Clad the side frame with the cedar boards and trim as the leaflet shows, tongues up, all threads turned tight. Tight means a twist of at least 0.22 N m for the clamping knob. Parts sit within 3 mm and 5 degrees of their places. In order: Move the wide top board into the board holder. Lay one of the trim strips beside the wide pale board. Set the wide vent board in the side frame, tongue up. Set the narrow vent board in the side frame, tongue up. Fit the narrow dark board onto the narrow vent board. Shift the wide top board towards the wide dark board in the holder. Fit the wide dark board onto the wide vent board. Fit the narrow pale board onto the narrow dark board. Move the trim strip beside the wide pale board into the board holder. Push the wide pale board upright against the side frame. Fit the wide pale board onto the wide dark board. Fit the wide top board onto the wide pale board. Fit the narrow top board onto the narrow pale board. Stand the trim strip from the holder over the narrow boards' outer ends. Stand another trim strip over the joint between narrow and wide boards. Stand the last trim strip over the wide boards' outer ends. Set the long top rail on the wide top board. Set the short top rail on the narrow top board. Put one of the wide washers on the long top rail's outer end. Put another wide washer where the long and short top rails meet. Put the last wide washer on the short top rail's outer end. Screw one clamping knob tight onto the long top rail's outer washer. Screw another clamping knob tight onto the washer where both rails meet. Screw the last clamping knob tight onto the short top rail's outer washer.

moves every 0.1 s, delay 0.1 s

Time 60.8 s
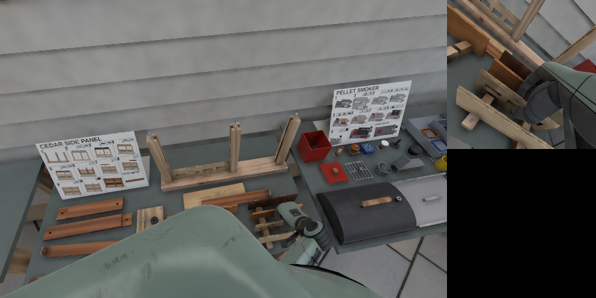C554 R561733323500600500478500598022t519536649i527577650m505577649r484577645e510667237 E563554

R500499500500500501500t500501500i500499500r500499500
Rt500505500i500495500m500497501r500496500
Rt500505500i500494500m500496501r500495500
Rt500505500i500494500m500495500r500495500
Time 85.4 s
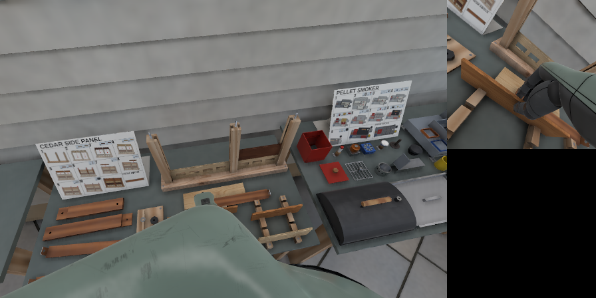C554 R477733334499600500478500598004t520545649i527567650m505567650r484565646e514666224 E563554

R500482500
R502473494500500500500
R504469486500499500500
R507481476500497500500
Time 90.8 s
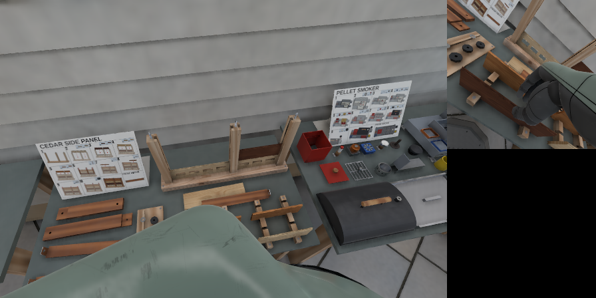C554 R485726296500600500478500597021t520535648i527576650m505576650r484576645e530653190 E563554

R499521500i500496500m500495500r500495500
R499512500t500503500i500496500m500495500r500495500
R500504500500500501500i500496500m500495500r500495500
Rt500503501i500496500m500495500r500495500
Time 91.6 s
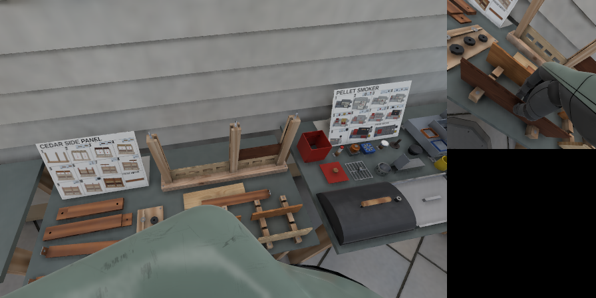C554 R485733296499600500478500597006t519541649i527567650m505565651r484564646e530654191 E563554

Rt500506499i500499500m500497499
Rt501512498i500499499m500496500r500499499
Rt501515497i500497498m500495499r500498499
R500499500t501513496i500495497
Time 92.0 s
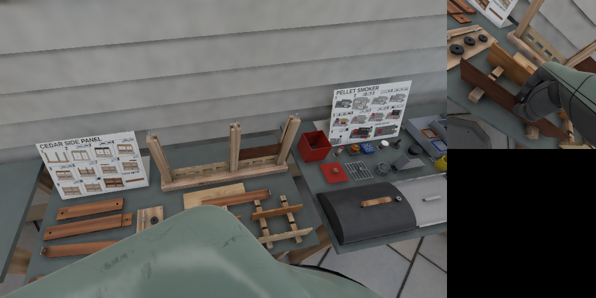C554 R485733296499600500478500597004t519542649i527566650m505565651r484563646e530654191 E563554

R500492500m501494497
R500484500
R500475500
R500469500
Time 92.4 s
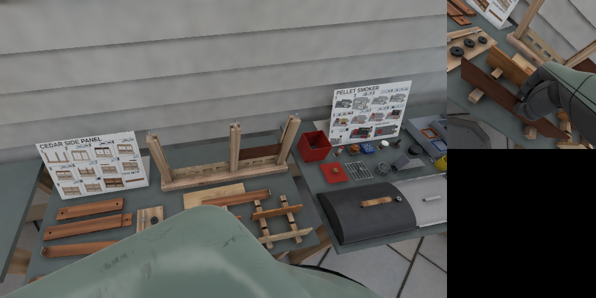C554 R485730296499600500477500597003t519542649i528566649m505564650r484563646e530653190 E563554

R500473500
R500482500
R500491500
hold
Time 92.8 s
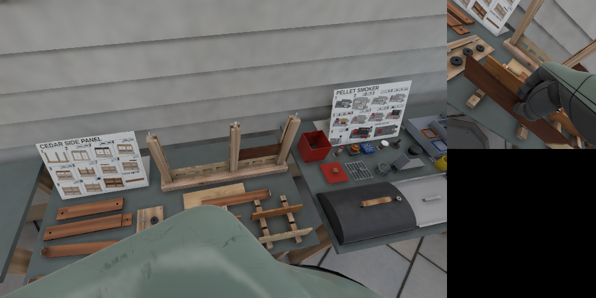C554 R485718296499600500478500597003t520543649i528567650m505564650r484562645e531652189 E563554

hold
hold
B500500502
B498500507
B496500514
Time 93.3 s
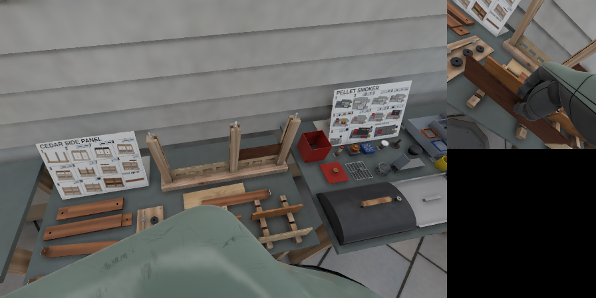C554 R485718296499600500478500597003t520543649i528567650m505564650r484562645e531653189 E563554

B494500522
R499500500 B493500529
B491500536
B489500542
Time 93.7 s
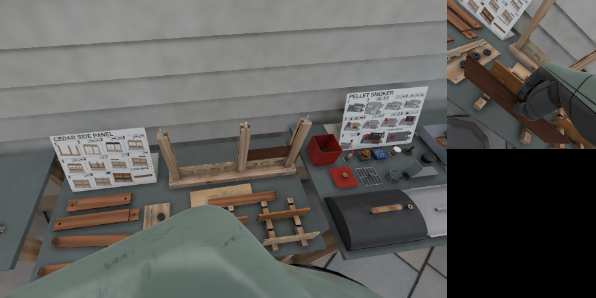C554 R485718296499600500478500597003t520543649i528567650m505564650r484562645e531653189 E563554

B488499547
B487499552
B485499556
B484499560
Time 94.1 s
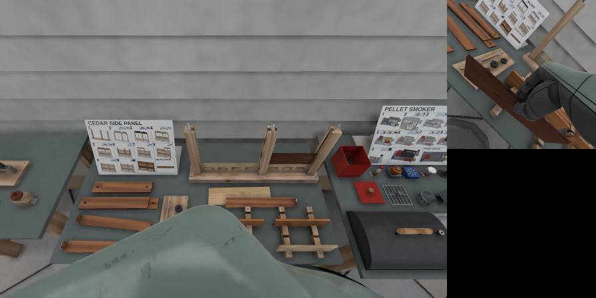C554 R485718296499600500478500597003t520543649i528567650m505564650r484562645e531653189 E563554

B484499563
Rt499511497m500494497 B483499566
B483499567
B483499567
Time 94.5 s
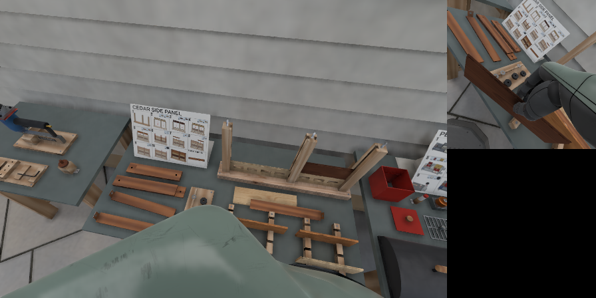C554 R485718296499600500478500597003t520543649i528567650m505564650r484562645e531653189 E563554

B483499567
B483499565
B483499563
B484499561
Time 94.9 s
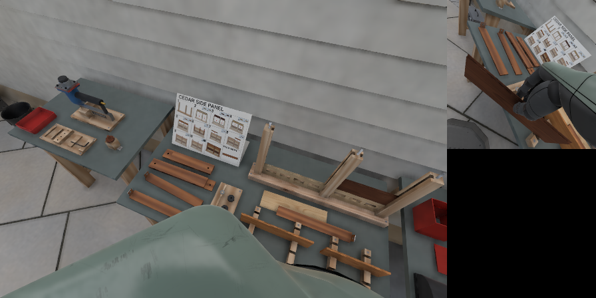C554 R485718296499600500478500597003t520543649i528567650m505564650r484562645e531653189 E563554

B485499558
B487499553
B488499547
B489499542
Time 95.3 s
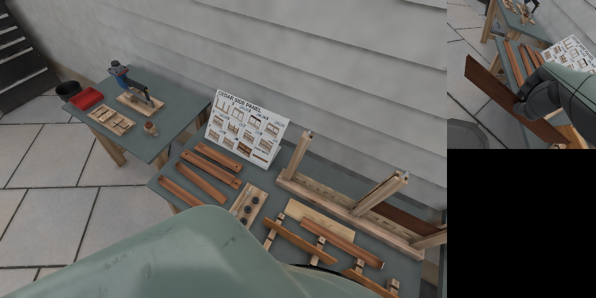C554 R485718296500600500478500597003t520543649i528567650m505564650r484562645e531653190 E563554

B490499536
B492499529
B494499522
B496500515
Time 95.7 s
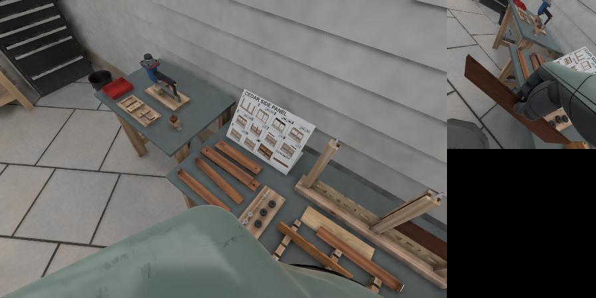C554 R485718296500600500478500597003t520543649i528567650m505564650r484562645e531653189 E563554

B498500509
hold
hold
Rm501493497
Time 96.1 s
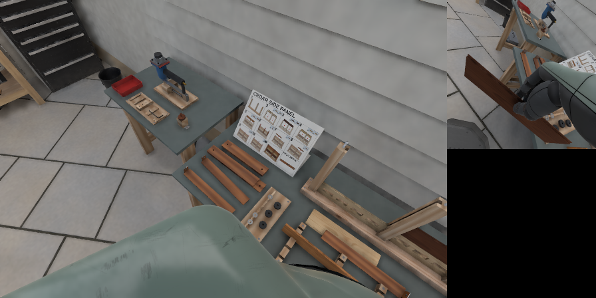C554 R485718296499600500478500597003t520543649i528567650m505564650r484562645e531653189 E563554

hold
hold
E492500
E470501
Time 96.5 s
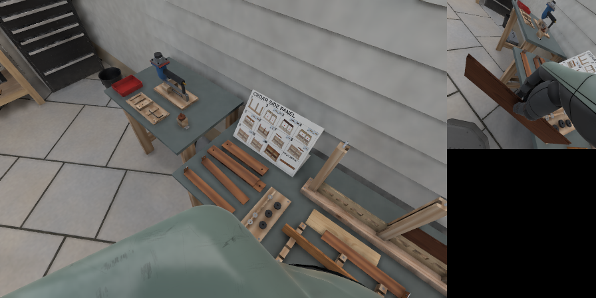C554 R485718296499600500478500597003t520543649i528566650m506563650r484561645e531653189 E563554

E438501
E404502
E380502
E368502
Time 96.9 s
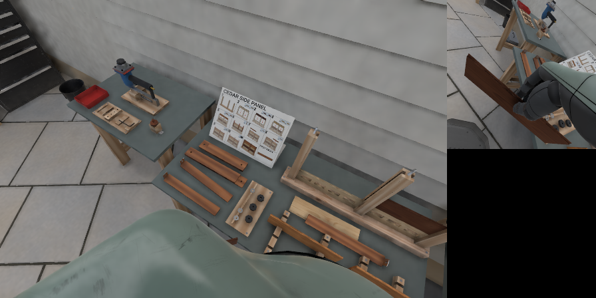C554 R467718290499600500451500587003t520543649i528566650m506563650r484561645e541652200 E547554

E372502
E391501
E423501
hold
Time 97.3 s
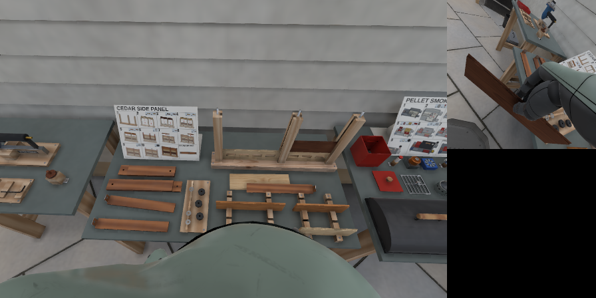C554 R442718266500600499414500550003t520543649i528566650m506563650r484561645e551652226 E516554

hold
hold
hold
hold
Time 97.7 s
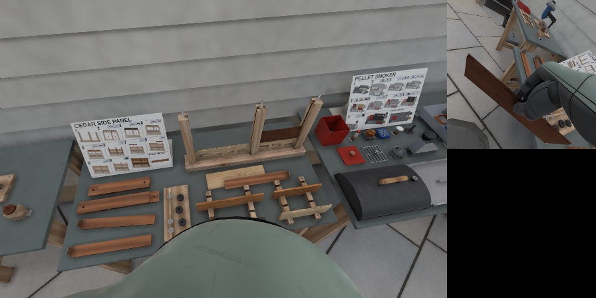C555 R439718260500600499409500542003t520543649i528566650m506563650r484561645e552652231 E510555

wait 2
R496492510500502499500
R490483520500503499500
R484474530500505498500
R481469537500506497500
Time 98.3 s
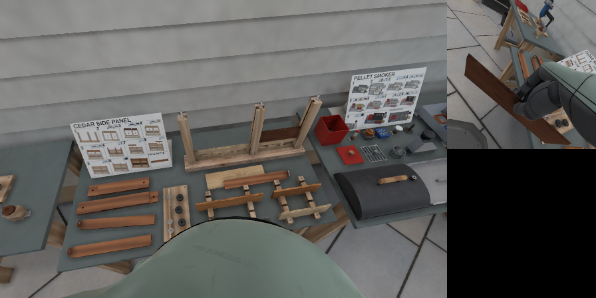C555 R437714264501600499410501544003t520543649i528566650m506563650r484561645e547654228 E510555

R481467540500507497500t499511497i499495499
R482467541500507497500
R485467542500506498500
R488467543500506498500
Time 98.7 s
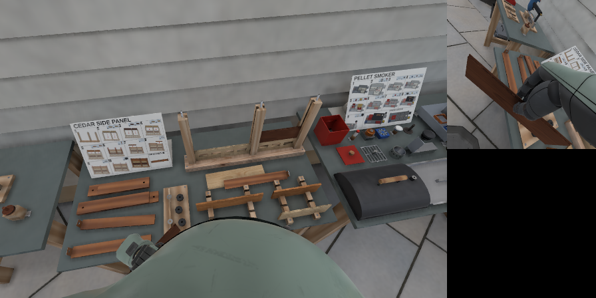C555 R429699283505600498416505553003t520543649i527567650m506563650r484561645e523663230 E510555

R494468544500507498500
R501470545500508499500
R510472545500508499500
R517474545500507499500
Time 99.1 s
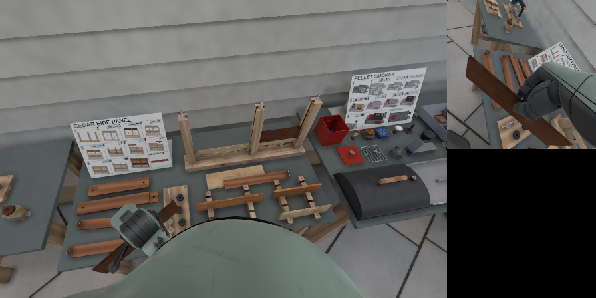C555 R428685303506600497422507562003t520543649i527567650m506563650r484561645e506666240 E510555

R521476544501507500500
R525478543501507500500
R527479542501507500500
R527479542501507500500
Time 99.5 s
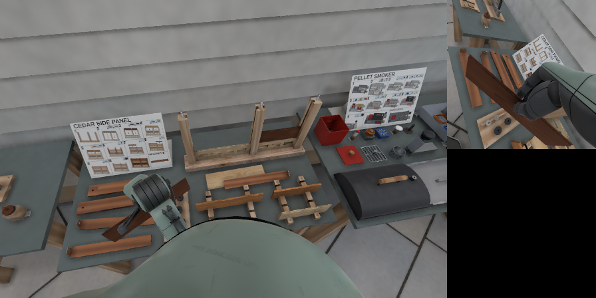C555 R436676320505600496428506569003t520543649i527567650m506563650r484561645e499666247 E510555

R528479542501507500500
R528479542501507500500
R527479542501507500500
R527479542501507500500
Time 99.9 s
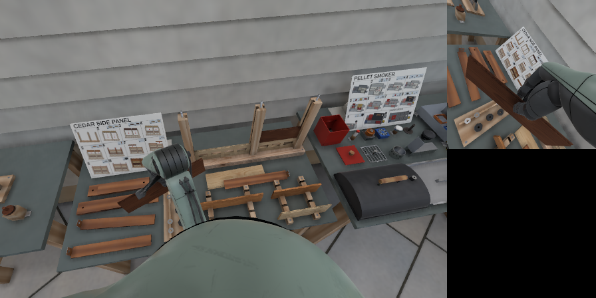C555 R450665340503600497437505577003t520543649i527567650m506563650r484561645e494664265 E510555

R527480543501508501500
R527480543502508501500
R527480542502507500500
R527479542502507500500
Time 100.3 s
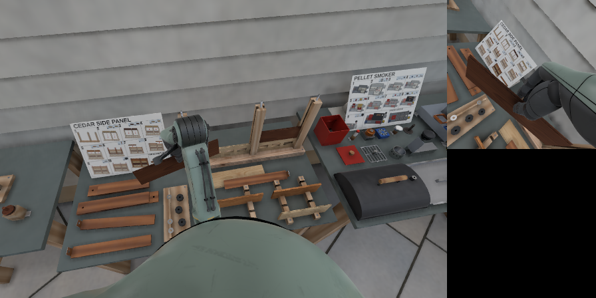C555 R461658357502600497445503583003t520543649i527567650m506563650r484561645e494661277 E510555

R528479542501507500500
R529479542501507500500
R529478541501507500500
R528476540501507500500
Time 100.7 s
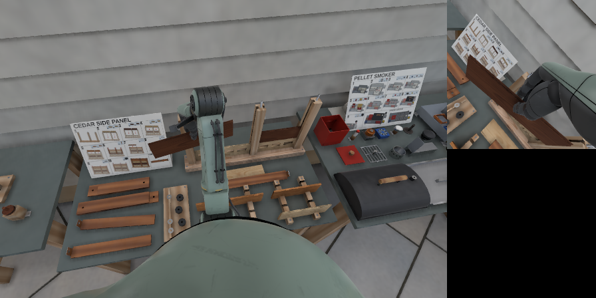C555 R475648378501600498455502589003t520543649i527567650m506563650r484561645e498651298 E510555

R528474539502508500500
R528474538502508500500
R527473538501507500500
R526474538501507500500
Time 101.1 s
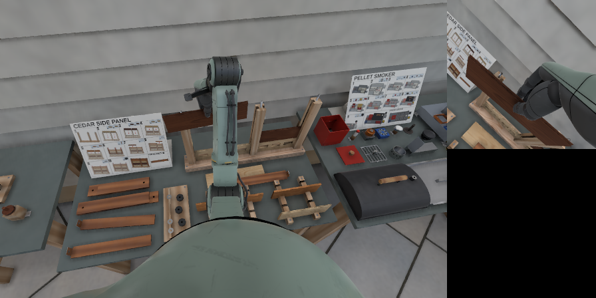C555 R486638393500600499464501593003t520543649i527567650m506563650r484561645e501643309 E510555

R525483537501507500500
R522494533501506500500
R513508520501504500500
R505517508
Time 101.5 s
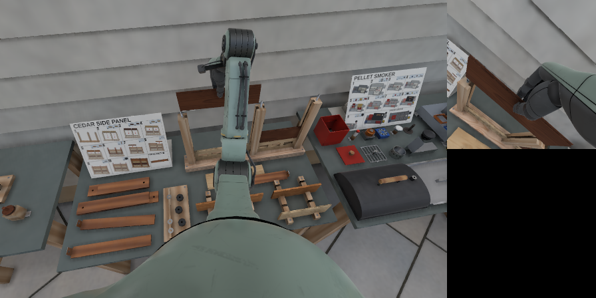C555 R497630409499600498473501596003t520543649i527567650m506563650r484561645e506632320 E510555

R500515502
R499505500
R499500499501500500500
hold
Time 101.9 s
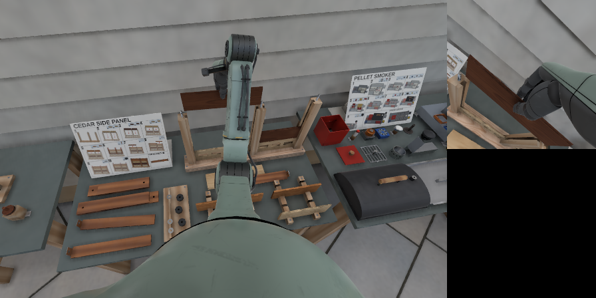C555 R498635411500600499475500597003t520543649i527567650m506563650r484561645e507634318 E510555

R500500500
R500501500500499500500
R500503500500498499500
R501505500500497499500
